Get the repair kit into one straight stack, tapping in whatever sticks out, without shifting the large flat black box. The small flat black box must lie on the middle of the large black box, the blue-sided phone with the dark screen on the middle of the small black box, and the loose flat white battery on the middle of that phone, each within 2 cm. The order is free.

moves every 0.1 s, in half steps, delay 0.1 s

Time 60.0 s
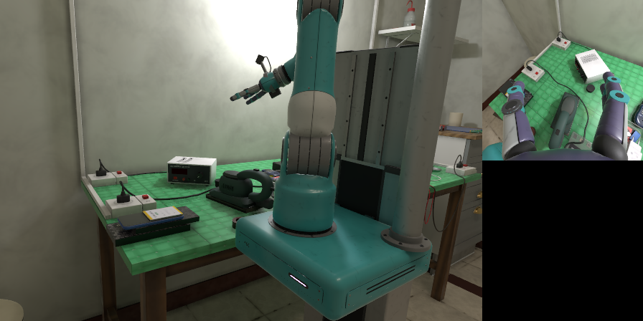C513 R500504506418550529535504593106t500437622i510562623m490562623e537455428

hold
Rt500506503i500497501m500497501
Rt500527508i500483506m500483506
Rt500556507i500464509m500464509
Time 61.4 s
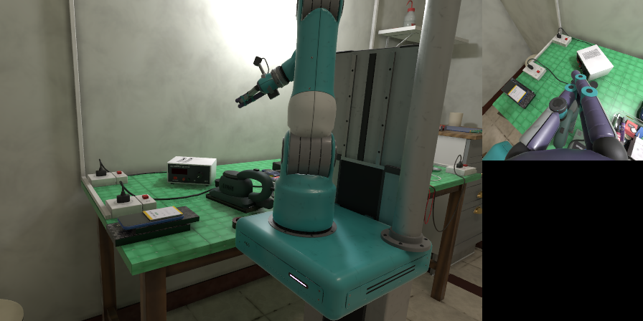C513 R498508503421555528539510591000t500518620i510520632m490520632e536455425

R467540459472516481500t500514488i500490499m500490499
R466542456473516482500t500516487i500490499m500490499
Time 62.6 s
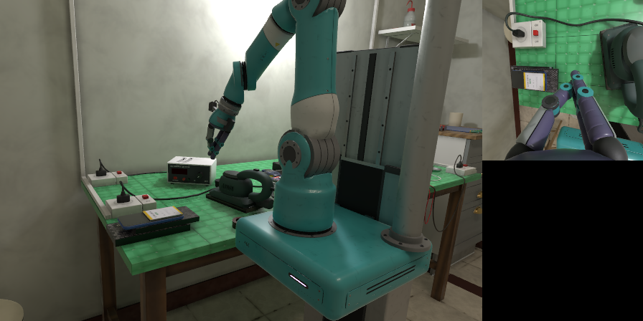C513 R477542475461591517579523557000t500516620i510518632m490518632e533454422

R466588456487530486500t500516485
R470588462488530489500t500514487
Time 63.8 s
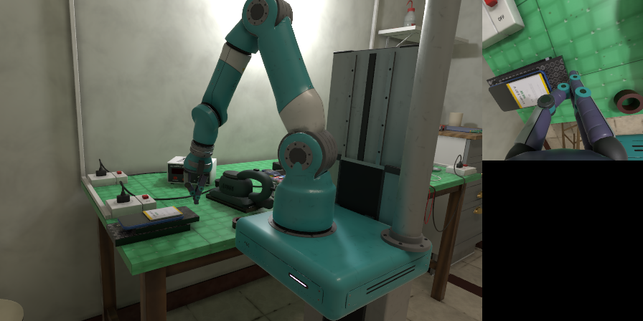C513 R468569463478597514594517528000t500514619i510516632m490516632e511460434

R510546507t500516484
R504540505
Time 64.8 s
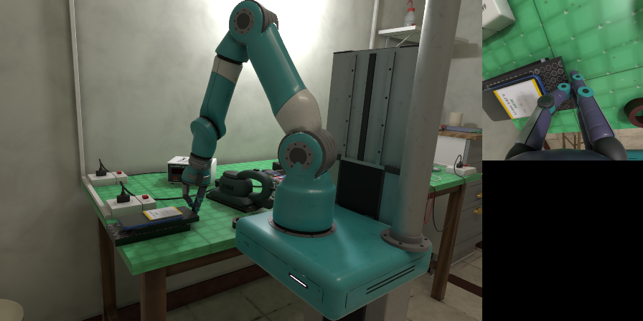C513 R466577462478596514594518528000t500516617i510517632m490518632e504464438

R475494483498498504500t500511488i500496499
R475496483t500510489m500496500
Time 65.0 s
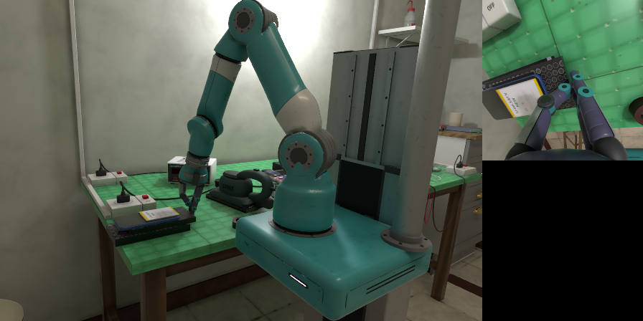C513 R464576460477596513594519528000t500516617i510517632m490518632e504464437

R475496483498500504500t500510490i500497500m500499500
R477494484i500496500
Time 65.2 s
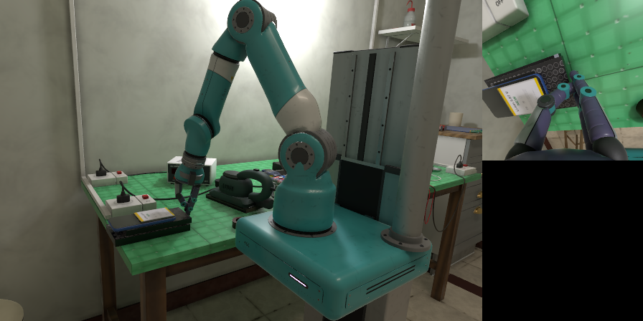C513 R462576459476596513594520529000t500516616i510517632m490518632e503464436

R487484491500494500500m500495500
R497474496503490499500t500509491i500499500m500493499
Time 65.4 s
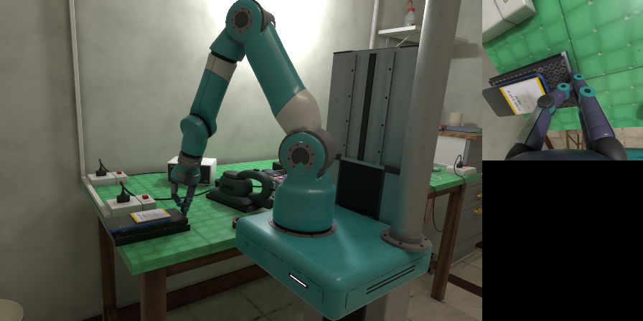C513 R459576457475596512594521528000t500517616i510518632m490520633e503464435

R491472491503484499500i500498500m500492499
R478478482504480502500i500498500
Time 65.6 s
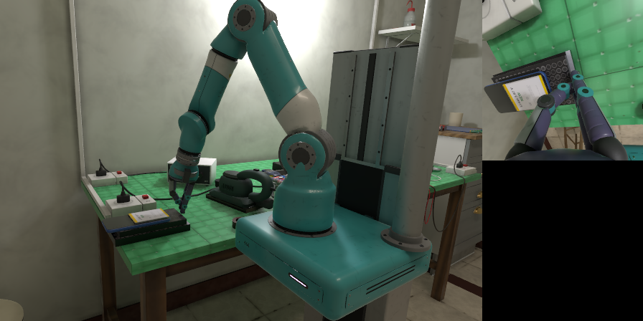C513 R459572457475596512592520533000t500516616i510518632m490519632e505462433

R467488476504482502500m500495499
R468496475502486501500t500509491
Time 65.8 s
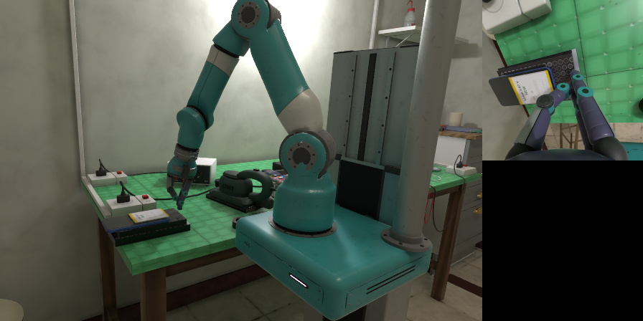C513 R456570454473596512589520540000t500516616i510518632m490518632e505462432

R478500482499490502500m500496500
R490500493499496502500t500511490
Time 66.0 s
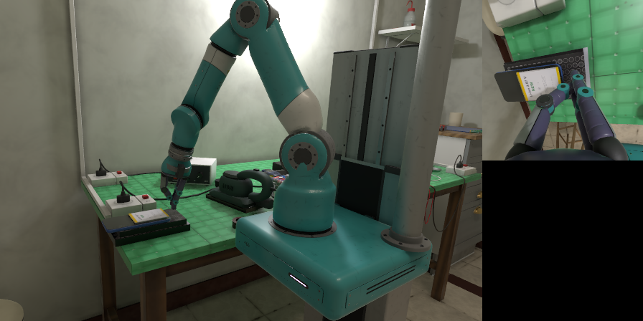C513 R453570452473596511587520545000t500515616i510518632m490518632e504462431

Rt500511491
Rt500510492m500496499
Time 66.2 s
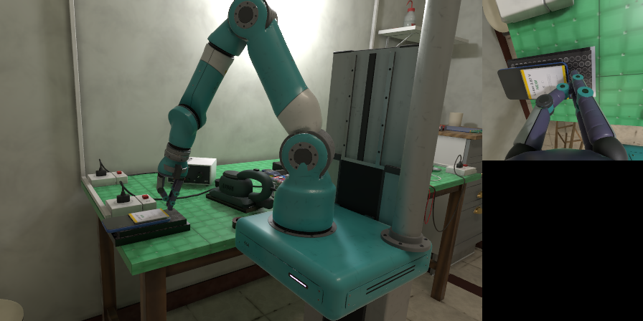C513 R452570452472595510587520545000t500515616i510518632m490518632e504462431

Ri500498499
R492500494t500509493m500497499
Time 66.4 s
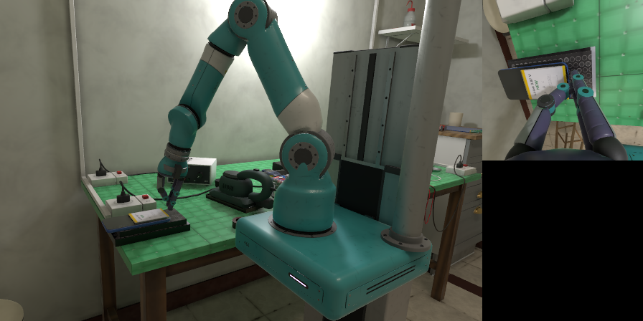C513 R452570451472595510587520545000t500516616i510519632m490518632e504462431

R481502488499500502500i500499499m500500499
R476504485t500508493i500496498
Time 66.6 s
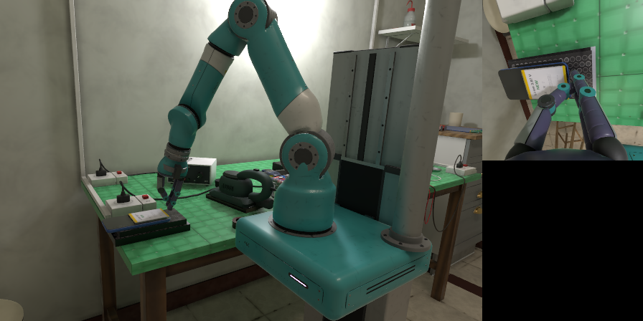C513 R452570451472595510587520545000t500517616i510518632m490518632e504462431

R476504485498498504500i500495498m500499499
R477500484m500498499
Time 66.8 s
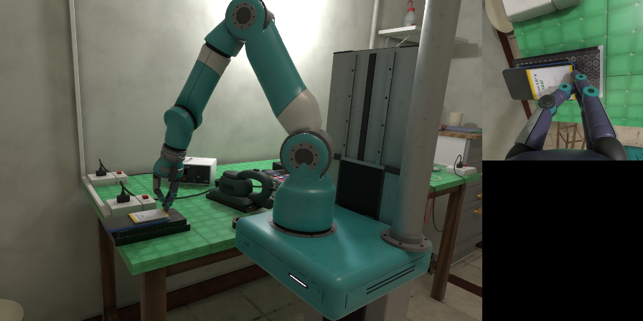C513 R448570449471595510587521545000t500518615i510518631m490519631e501463431

R477500484500500504500i500496499m500496499
R480500486t500507494m500498499
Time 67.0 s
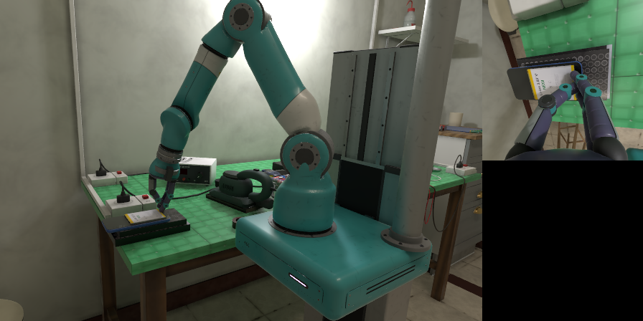C513 R446570448470595509586522546000t500519615i510517631m490518631e501464430

R483500489499500502500m500498499
R489500495t500508494m500498499
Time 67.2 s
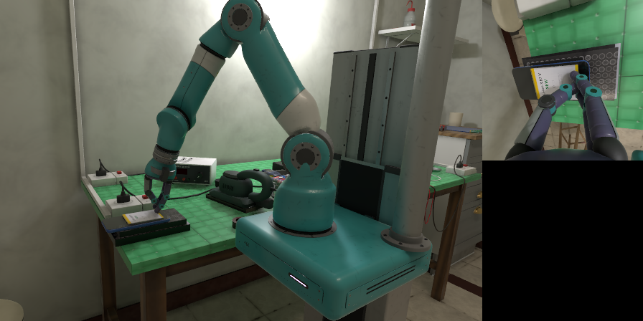C513 R444570446469595510586523545000t500519615i510517631m490518631e499464429

Rt500507494i500497499
hold
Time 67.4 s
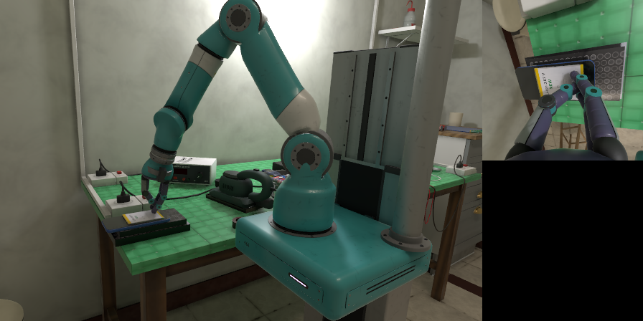C513 R443570446469595509586524545000t500520615i510518630m490518630e499464429

Rt500505495
Rt500507494
R502492501t500506495
R505486503t500507494
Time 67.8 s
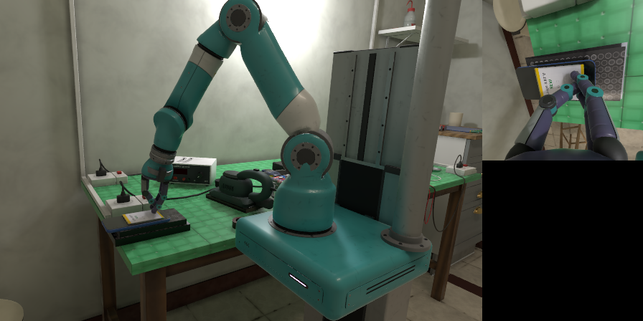C513 R443570446469595509586524545000t500520615i510518630m490518630e499464429

R515488510t500505496i500496499
R524496515501500498500t500506495
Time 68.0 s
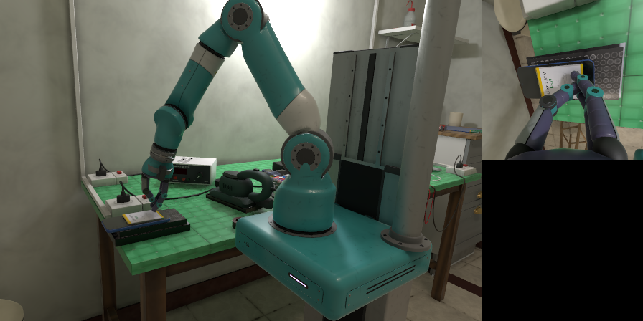C513 R443569446469595509586524545000t500520615i510518630m490518630e501464429

R525502517502500496500
R520508513t500505495
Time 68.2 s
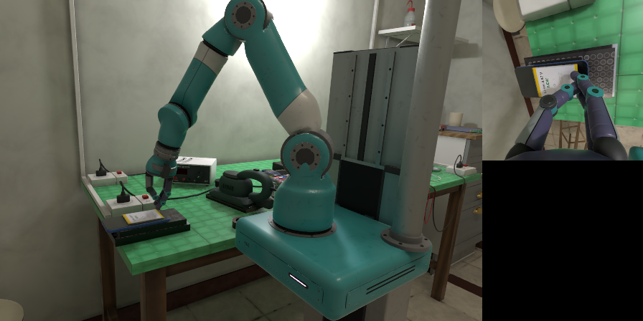C513 R447568448469595510586523546000t500520615i510518630m490518630e503463430

R508512506t500506495m500497499
R496512498i500496499
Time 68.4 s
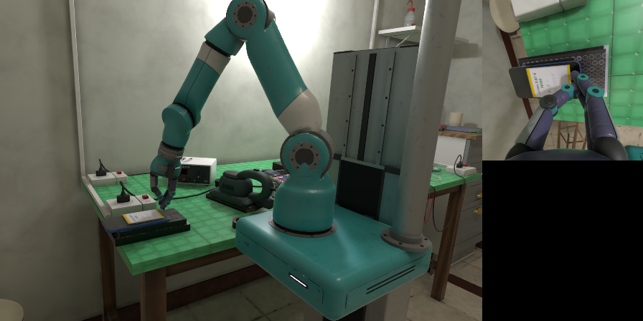C513 R448569449470595510586522546000t500520615i510518630m490519630e502463430

R487508491t500508493
R480504487499500502500t500505496
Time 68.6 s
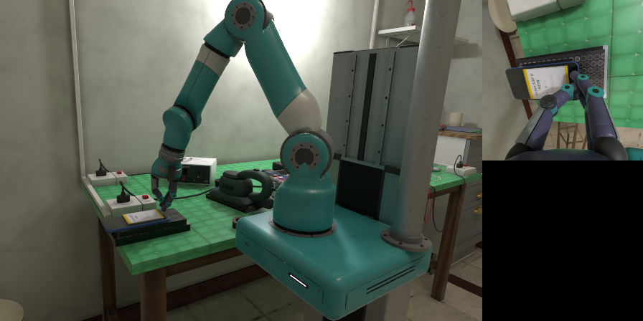C513 R448571449470595510586522546000t500521615i510518630m490518630e501464430

R480502487t500505496
R481500488498500504500t500505496
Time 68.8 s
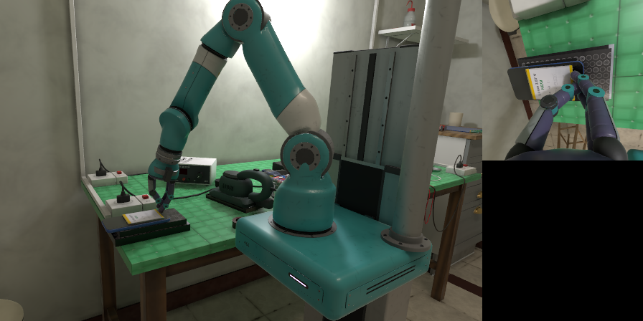C513 R445571447470595510586523545000t500521615i510518630m490519630e500464430

Rt500505496i500496499
hold
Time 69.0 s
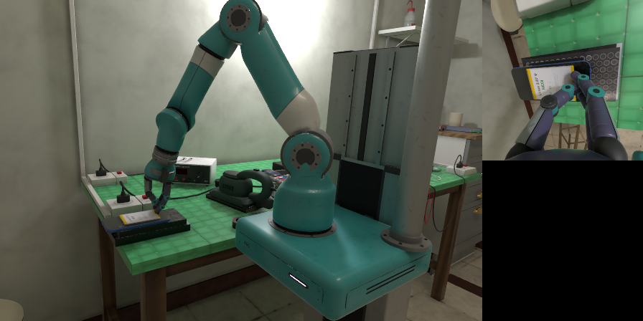C513 R444571446469595509586524545000t500521615i510518630m490519630e499464430

hold
R501490498504488497500t500507494
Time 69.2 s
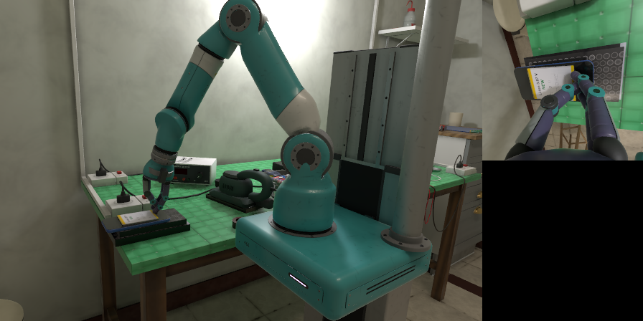C513 R444571446469594509586524545000t500521615i510518630m490519630e499464430

R498480495506478496500t500505496i500496499
R482474482507472499500
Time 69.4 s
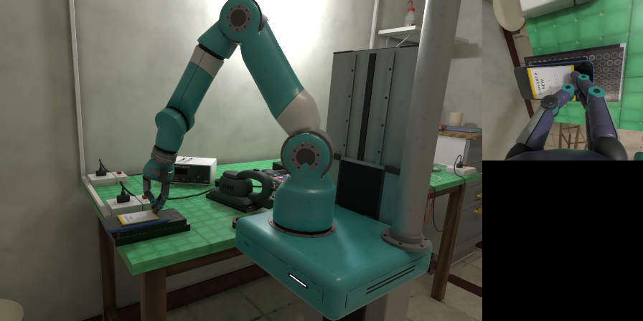C513 R444570446469595509584523548000t500521615i510518629m490519630e500464429

R462474469506470501500t500504497
R441478457506470501500t500505496
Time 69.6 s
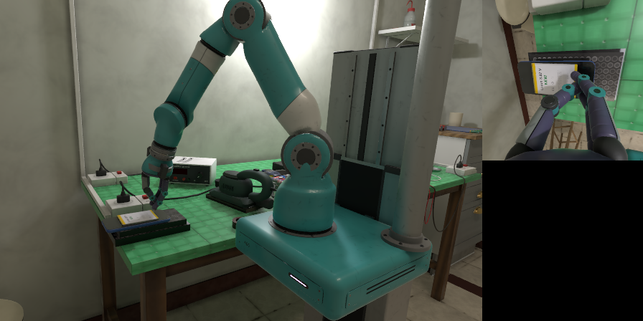C513 R442567445469595508579521557000t500521615i510518629m490519630e501463428

R432484449504472502500t500507494
R426492447504472502500t500505496m500497499
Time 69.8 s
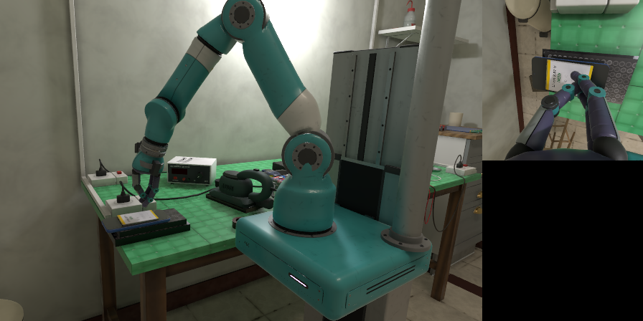C513 R437565440467594507573520566000t500521615i510518629m490519630e500464427

R426500447504470505500
R429510446504470505500t500504496m500496499
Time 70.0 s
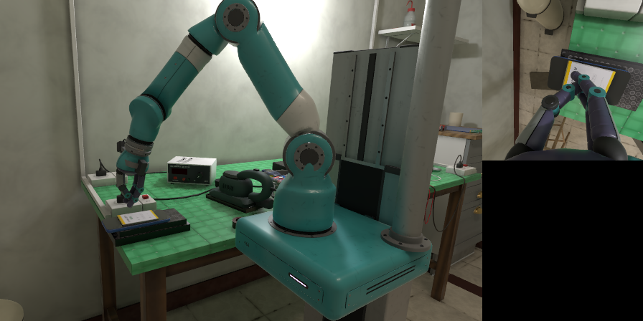C513 R429564435467594505565519573000t500522615i510519629m490519630e496466425

R435518451504472505500
R452528462505472503500
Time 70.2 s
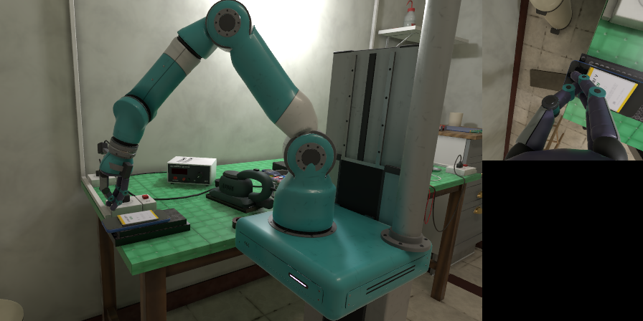C513 R419565428465594503555518582000t500522615i510519629m490519629e489471422

R472536476508472502500
R497536492509474500500
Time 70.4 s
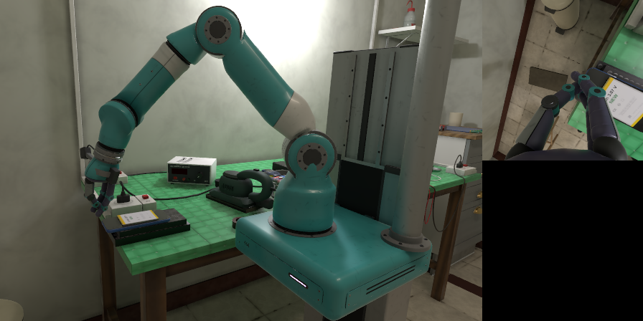C513 R416567425464593502548517586000t500521615i510518629m490519629e487472421

R517530506509476500500
R525518513506486501500t500505496
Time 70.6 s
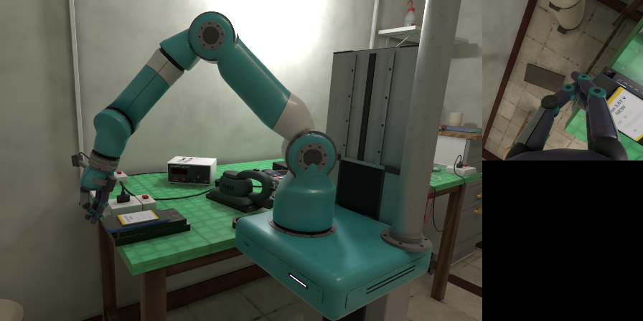C513 R415571423464593501540514591000t500521615i510518629m490519629e484474421

R524506515
R522498514501500498500
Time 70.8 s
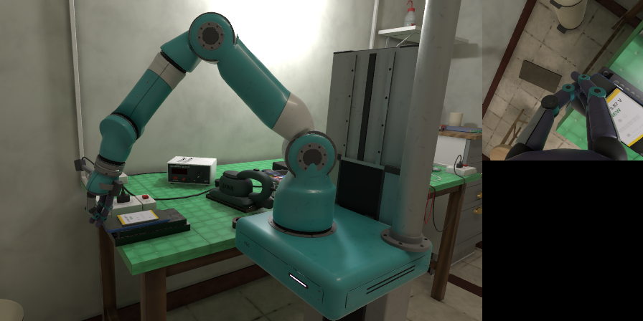C513 R417574425464593502534512593000t500521615i510518629m490519629e485474421

R522496514m500497500
R522498514501500498500
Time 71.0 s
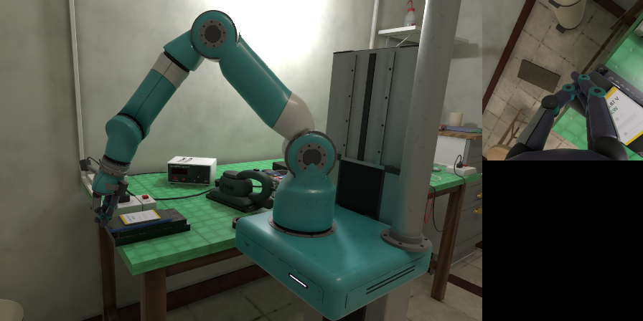C513 R420573426464593502534511594000t500522615i510518629m490519629e486473422

R521498515503500499500
R520498513
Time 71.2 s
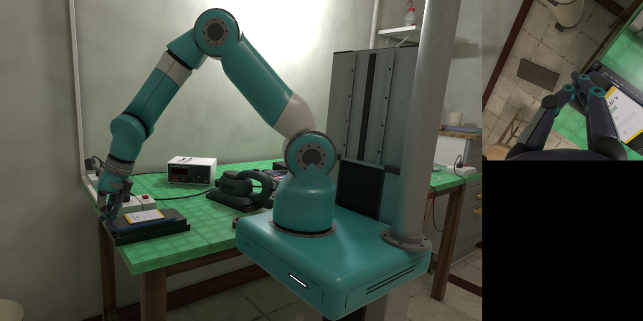C513 R423573428464593502534511594000t500522615i510518629m490519630e488472423

R515498510501502498500
R508498506
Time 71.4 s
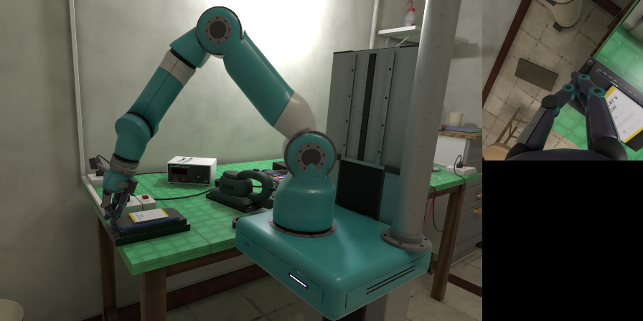C513 R424573429464593503534510594000t500521615i510518629m490519630e488471423

Ri500496500
hold
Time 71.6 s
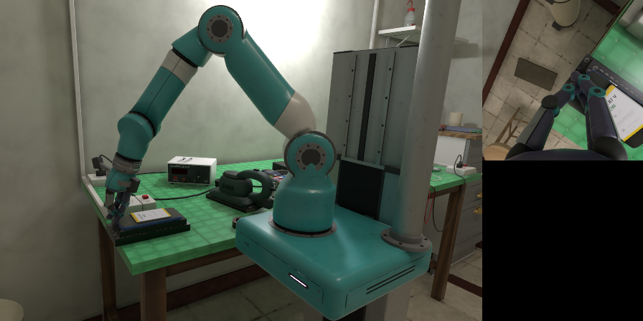C513 R425573430465594503534510593000t500521615i510518629m490519630e489471424

hold
R494490495
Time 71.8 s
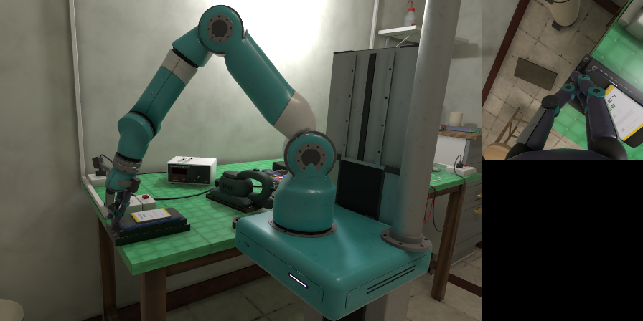C513 R425573430465594503535510593000t500521615i510519630m490519630e489471424

R488474492
R488454489t500505496
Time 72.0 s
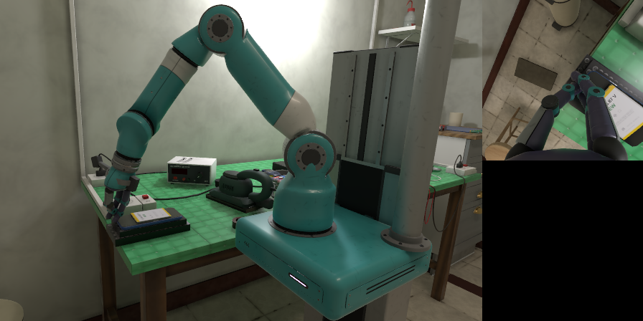C513 R424571429465594503535510593000t500521615i510519630m490519630e489471423

R492440489499498502500
R501430489
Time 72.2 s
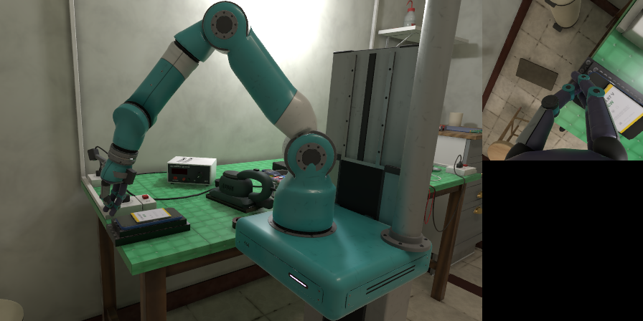C513 R423566428465594503535510593000t500521615i510519630m490519630e491469423

R512426490498500499500
R520426492499500497500i500495499
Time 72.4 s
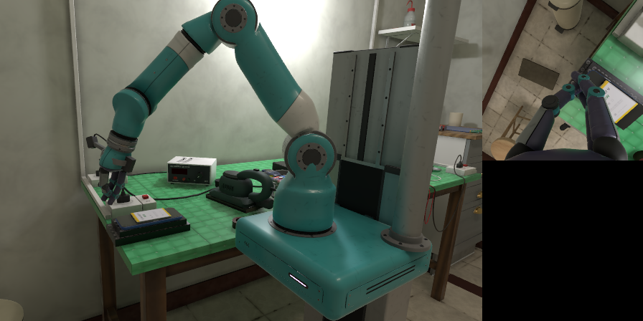C513 R424558427464593503534510594000t500521615i510519630m490519630e495466422

R523432494
R521446495
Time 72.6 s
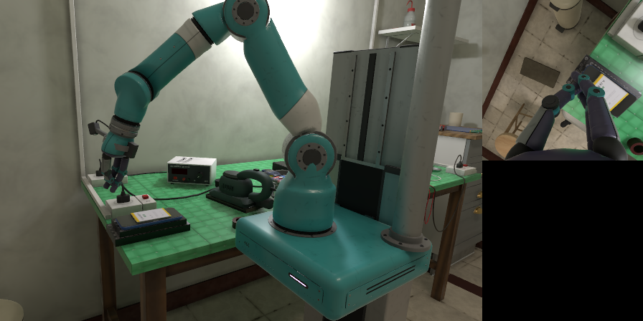C513 R426551426465594502534510594000t500521615i510519630m490519630e500463421

R518460496t500505496m500497499
R510478498
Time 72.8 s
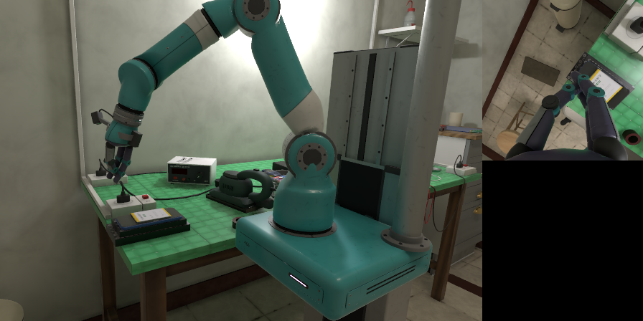C513 R429545426465594502534510594000t500522615i510519630m490519630e506460421

hold
hold
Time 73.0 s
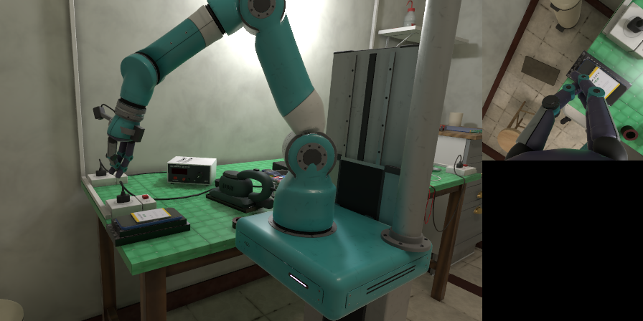C513 R429543426465594502534510594000t500522615i510519630m490519629e507460421

Rt500505497
Rt500503498i500497499m500494499
Rt500491507i500505500m500503501
Rt500463516i500522500m500521501
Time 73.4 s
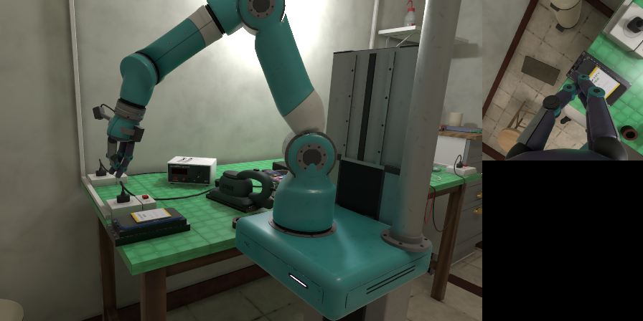C513 R429544426465594502534510594000t500522615i510519630m490519629e507460421

Rt500435514i500540496m500540497
Rt500420503i500544492m500544492
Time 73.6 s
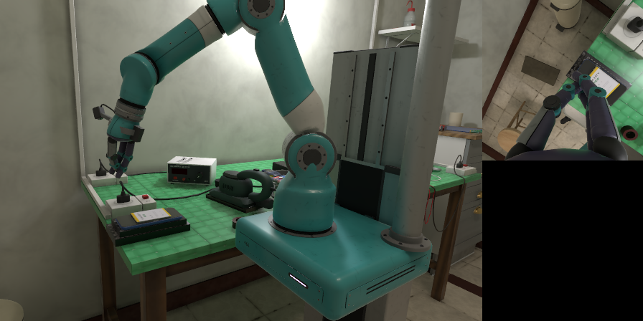C513 R429544426465594502534510594008t500506626i510529630m490528631e507460421

Rt500443493
Rt500466490i500515494m500514494
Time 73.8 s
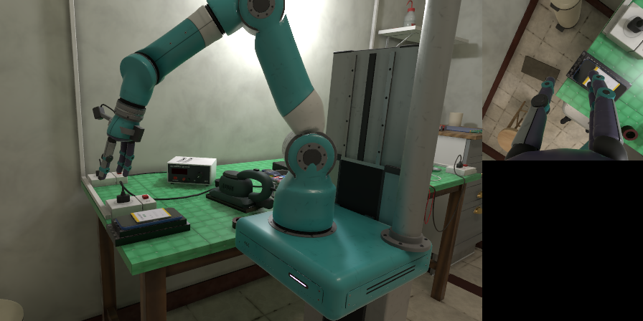C513 R429544426465594502534510594085t500457630i510556627m490557627e507460421

Ri500505497m500505497
Ri500501499m500502498
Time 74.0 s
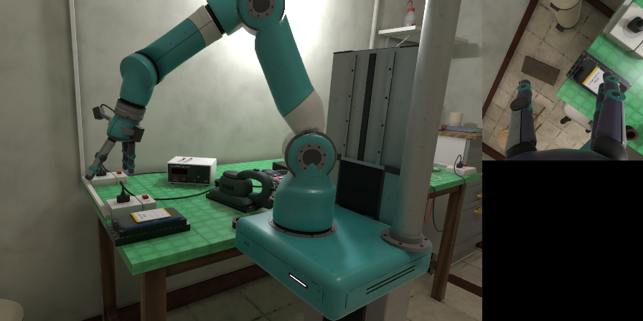C513 R429544426465594502534510594106t500441625i510564623m490562625e507460421

Rt500498499i500499500m500503498
Rm500503498
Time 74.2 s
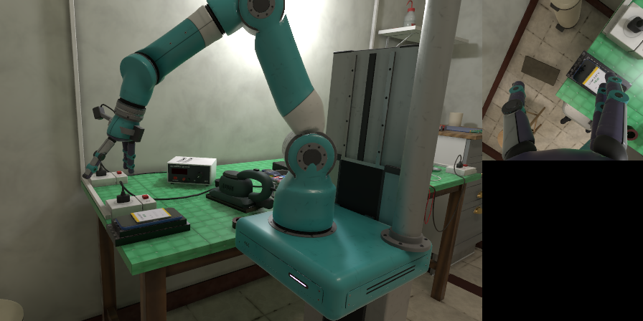C513 R429544426465594502534510594106t500435622i510565622m490561625e507460421

hold
Rt500500501
Ri500499500
Rm500504497
Rt500501500m500503497
